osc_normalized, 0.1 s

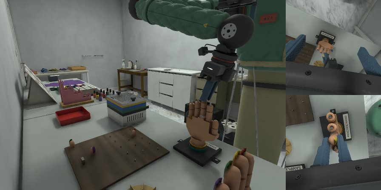R 652 -137 1021, -5 -30 -95, -99 16 0, 17. L 441 -134 1262, 0 0 -100, 0 100 0, 110. Base. Camera 1161 31 1167, -72 -64 -27, -66 75 -2

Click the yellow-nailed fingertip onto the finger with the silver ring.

[0.001, 0.000, -0.007, 0.000, 0.000, 0.000, 0.42, 0.000, 0.000, 0.000, 0.000, 0.000, 0.000, -1.00, 0.000, 0.000, 0.000]
